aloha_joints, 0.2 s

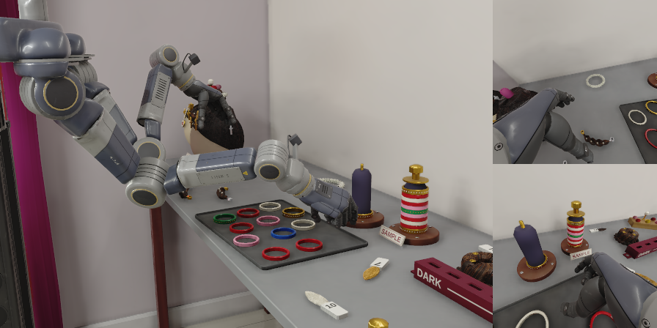R joints -24 44 56 74 -5 -61 6, 670 -216 807, 28 48 -83, 87 -50 1, 44, tips 15 6 125, 15 87 125, 6 43 74, -9 41 66, -21 39 60. L joints -29 49 41 122 -26 -114 1, 474 221 982, 16 -30 -94, -88 -48 0, 96, tips 15 12 123, 21 -106 124, 4 -106 125, -13 -107 122, -28 -104 102. Torso joints 507. Base. Camera 228 -1309 1209, 21 95 -22, 98 -22 -3
[-0.502, 0.855, 0.718, 2.127, -0.460, -1.990, 0.020, 1.00, 0.015, 0.012, 0.123, 0.021, -0.106, 0.124, 0.004, -0.106, 0.125, -0.013, -0.107, 0.122, -0.028, -0.104, 0.102, -0.420, 0.767, 0.981, 1.286, -0.085, -1.061, 0.103, 0.46, 0.015, 0.006, 0.125, 0.015, 0.087, 0.125, 0.006, 0.043, 0.074, -0.009, 0.041, 0.066, -0.021, 0.039, 0.060, 0.507, 0.000, 0.000, 0.000]

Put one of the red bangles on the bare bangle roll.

[-0.503, 0.854, 0.719, 2.126, -0.459, -1.989, 0.021, 1.00, 0.015, 0.012, 0.123, 0.021, -0.106, 0.124, 0.004, -0.106, 0.125, -0.013, -0.107, 0.122, -0.028, -0.104, 0.102, -0.436, 0.672, 1.017, 1.443, -0.005, -1.156, 0.072, 0.46, 0.015, 0.006, 0.125, 0.015, 0.087, 0.125, 0.006, 0.044, 0.074, -0.009, 0.041, 0.066, -0.021, 0.039, 0.060, 0.507, 0.000, 0.000, 0.000]
